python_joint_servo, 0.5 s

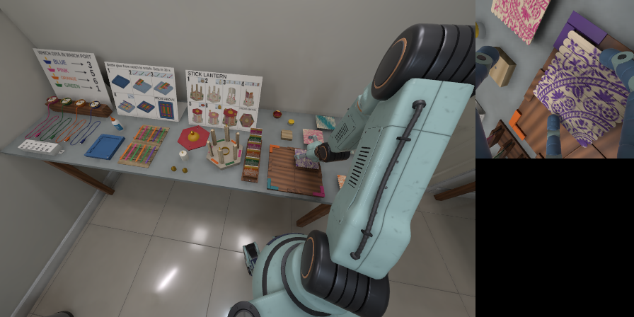R joints 36 33 130 -26 -27 -165, 408 -273 63, 54 -22 -82, -75 32 -58, 117, tips 0 -73 146, 56 30 148, -56 30 148. Torso joints 287. Base. Camera 40 193 725, 53 -13 -84, -24 -97 0
arm.servo_j([0.627, 0.581, 2.272, -0.448, -0.464, -2.875])
arm.gripper.move(0.117)
arm.move_thumb(0.000, -0.073, 0.146)
arm.move_index(0.056, 0.030, 0.148)
arm.move_middle(-0.056, 0.030, 0.148)
torso.move(0.287)
base.move(0.000, 0.000, 0.000)

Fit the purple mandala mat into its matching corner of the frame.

arm.servo_j([0.624, 0.625, 2.267, -0.397, -0.507, -2.929])
arm.gripper.move(0.102)
arm.move_index(0.043, 0.027, 0.149)
arm.move_middle(-0.043, 0.027, 0.149)
